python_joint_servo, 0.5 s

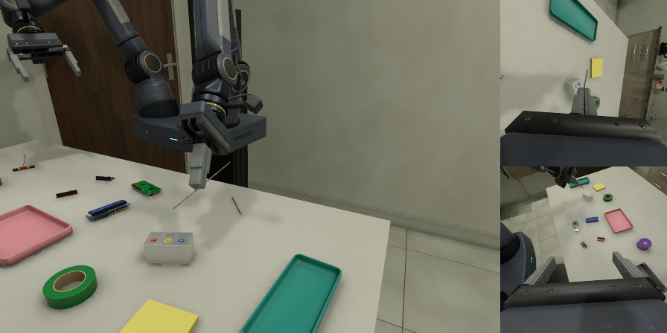R joints 0 15 4 105 31 57 86, 437 -80 256, 8 73 -68, 99 -15 -5, 110. L joints -8 28 -49 115 149 16 -77, 492 476 115, 64 34 -69, 71 8 70, 1. Torso joints 492. Camera 811 799 322, -76 -52 -38, -57 83 0
right.servo_j([0.008, 0.265, 0.068, 1.832, 0.540, 1.000, 1.496])
right.gripper.move(0.110)
left.servo_j([-0.132, 0.495, -0.849, 2.008, 2.605, 0.272, -1.339])
left.gripper.move(0.001)
torso.move(0.492)

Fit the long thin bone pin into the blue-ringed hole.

right.servo_j([0.008, 0.264, 0.068, 1.833, 0.541, 1.001, 1.495])
left.servo_j([-0.406, 0.787, -1.166, 1.908, 2.498, 0.248, -1.280])
left.gripper.move(0.000)
